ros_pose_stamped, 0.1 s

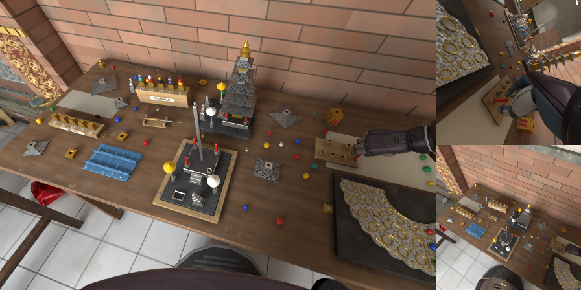R 454 -363 853, 34 0 -94, 0 100 -1, 11, tips 13 23 105, 13 56 105, 6 36 62, -8 34 55, -17 33 50. Base. Head 7 56. Camera 121 5 1323, 56 7 -83, 11 -99 0
pose: {position: {x: 0.4545, y: -0.3634, z: 0.8528}, orientation: {x: -0.002, y: 0.985, z: -0.002, w: 0.173}}
gripper: {position: 0.0107}
thumb: {thumb_x: 0.0126, thumb_y: 0.0231, thumb_z: 0.1047}
index: {index_x: 0.0126, index_y: 0.0563, index_z: 0.1054}
middle: {middle_x: 0.0056, middle_y: 0.0364, middle_z: 0.0623}
ring: {ring_x: -0.0079, ring_y: 0.0335, ring_z: 0.0552}
little: {little_x: -0.0174, little_y: 0.0325, little_z: 0.0501}
base: {forward: 0.0000, left: 0.0000, turn_left: 0.000}
head: {pan: 0.114, tilt: 0.974}

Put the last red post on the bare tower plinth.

pose: {position: {x: 0.4544, y: -0.3635, z: 0.8527}, orientation: {x: -0.001, y: 0.985, z: -0.003, w: 0.174}}
gripper: {position: 0.0089}
thumb: {thumb_x: 0.0126, thumb_y: 0.0261, thumb_z: 0.1047}
index: {index_x: 0.0125, index_y: 0.0537, index_z: 0.1054}
middle: {middle_x: 0.0055, middle_y: 0.0364, middle_z: 0.0620}
ring: {ring_x: -0.0079, ring_y: 0.0336, ring_z: 0.0547}
little: {little_x: -0.0173, little_y: 0.0325, little_z: 0.0503}
head: {pan: 0.112, tilt: 0.974}
